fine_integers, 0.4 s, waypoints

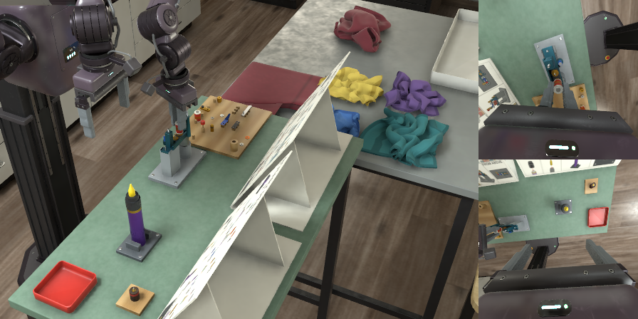R 442 -289 328, 0 0 -100, 0 -100 0, 110. L 438 -20 136, 0 1 -100, -93 36 1, 17. Base. Camera 1134 -1083 1047, -34 69 -63, 90 44 0
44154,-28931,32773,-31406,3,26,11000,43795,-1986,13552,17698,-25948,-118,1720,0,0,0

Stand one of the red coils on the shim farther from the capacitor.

44142,-28903,32783,-31416,3,12,11000,43795,-1986,12952,17915,-25823,-108,757,23,49,-5
